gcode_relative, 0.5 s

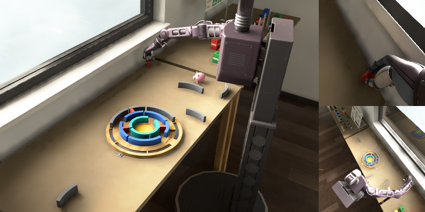R 581 -427 830, 0 0 -100, 97 24 0, 9, tips 13 29 104, 20 51 105, 6 51 106, -8 34 51, -17 31 47. Base. Camera -19 1441 1847, 22 -79 -56, -96 -29 3

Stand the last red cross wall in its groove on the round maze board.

G91 G1 X-22.3 Y5.6 Z17.7 A0.6 B0.1 C0.0 S0.0
